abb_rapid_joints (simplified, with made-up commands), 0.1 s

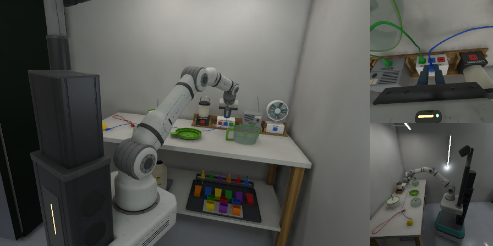R joints 2 47 59 18 48 -36, 847 21 113, 47 21 -86, -41 91 0, 15. Torso joints 331. Base. Camera -384 -485 452, 79 53 -30, 57 -82 6
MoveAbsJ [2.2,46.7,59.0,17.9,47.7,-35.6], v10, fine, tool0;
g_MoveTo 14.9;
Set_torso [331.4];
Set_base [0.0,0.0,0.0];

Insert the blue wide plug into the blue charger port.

MoveAbsJ [2.0,47.6,61.2,18.6,44.7,-36.5], v100, fine, tool0;
g_MoveTo 7.7;
Set_base [-0.2,0.0,0.0];
